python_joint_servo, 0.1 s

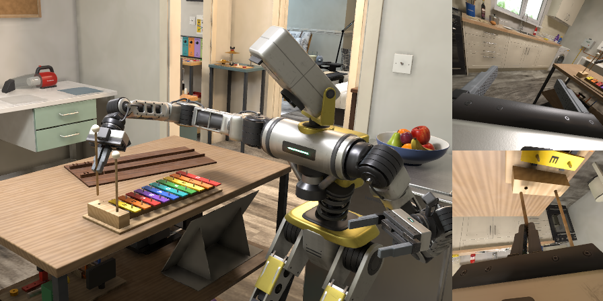R joints 92 83 -80 92 -71 61 152, 509 -417 997, 59 36 -72, -55 84 -3, 5. L joints -34 12 70 144 -69 66 -39, 277 340 997, 91 -42 -7, -41 -91 8, 110. Torso joints 329. Base. Camera 1208 861 1492, -66 -69 -29, -73 68 4
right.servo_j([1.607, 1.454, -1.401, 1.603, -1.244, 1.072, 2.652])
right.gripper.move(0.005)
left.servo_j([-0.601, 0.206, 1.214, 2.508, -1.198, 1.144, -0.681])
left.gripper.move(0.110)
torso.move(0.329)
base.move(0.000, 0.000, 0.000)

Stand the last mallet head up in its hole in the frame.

right.servo_j([1.568, 1.465, -1.415, 1.637, -1.223, 0.979, 2.674])
right.gripper.move(0.000)
